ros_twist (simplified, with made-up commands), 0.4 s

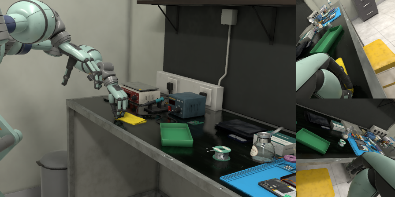R 482 15 227, 0 0 -100, 100 0 0, 96, tips 15 -12 123, 21 106 124, 4 106 125, -13 107 122. L 496 386 17, 1 -1 -100, -83 56 -1, 0, tips 15 -40 123, 23 -55 125, 6 -55 124, -10 -41 61. Camera 911 -1066 460, -18 95 -23, 98 20 4

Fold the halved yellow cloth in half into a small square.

right_twist: {linear: {x: 0.000, y: 0.000, z: 0.000}, angular: {x: 0.00, y: 0.00, z: 0.00}}
right_gripper: {position: 0.096}
right_thumb: {thumb_x: 0.000, thumb_y: 0.000, thumb_z: 0.000}
right_index: {index_x: 0.000, index_y: 0.000, index_z: 0.000}
right_middle: {middle_x: 0.000, middle_y: 0.000, middle_z: 0.000}
right_ring: {ring_x: 0.000, ring_y: 0.000, ring_z: 0.000}
left_twist: {linear: {x: 0.003, y: -0.004, z: 0.000}, angular: {x: 0.00, y: 0.00, z: 0.00}}
left_gripper: {position: 0.000}
left_thumb: {thumb_x: 0.000, thumb_y: 0.000, thumb_z: 0.000}
left_index: {index_x: 0.000, index_y: 0.000, index_z: 0.000}
left_middle: {middle_x: 0.001, middle_y: 0.003, middle_z: -0.001}
left_ring: {ring_x: 0.000, ring_y: -0.003, ring_z: -0.012}
